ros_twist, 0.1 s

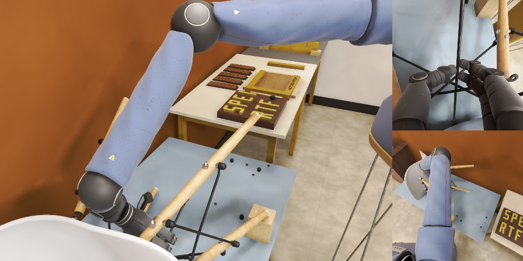R 743 -75 146, -48 -21 -85, -72 65 24, 1, tips 0 -13 176, 15 10 178, -15 11 178. Base. Camera 681 533 889, -5 -86 -51, -100 6 0

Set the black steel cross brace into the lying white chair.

twist: {linear: {x: 0.010, y: -0.011, z: 0.020}, angular: {x: 0.02, y: 0.05, z: 0.41}}
gripper: {position: 0.000}
thumb: {thumb_x: 0.000, thumb_y: 0.000, thumb_z: 0.000}
index: {index_x: 0.000, index_y: 0.000, index_z: 0.000}
middle: {middle_x: 0.000, middle_y: 0.000, middle_z: 0.000}
cmd_vel: {linear: {x: 0.000, y: 0.000}, angular: {z: 0.00}}
